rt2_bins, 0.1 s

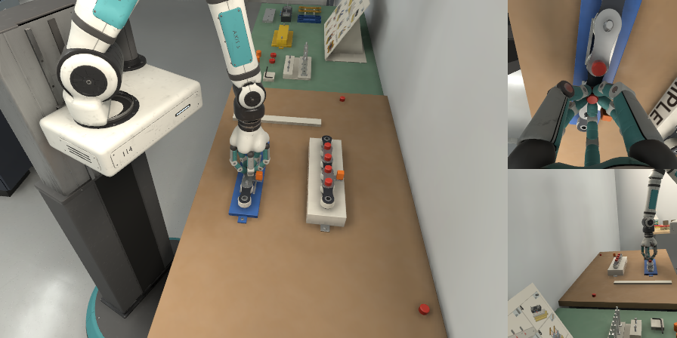R 297 230 909, 0 -1 -100, 95 -31 0, 17, tips 0 -16 146, 15 -5 146, 10 13 147, -10 13 146, -15 -5 147. Base. Camera 711 -401 1620, -39 61 -69, 85 53 0

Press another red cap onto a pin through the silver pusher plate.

0 128 128 128 128 128 128 224 128 127 128 129 128 128 129 129 128 127 129 128 127 128 128 128 128 128
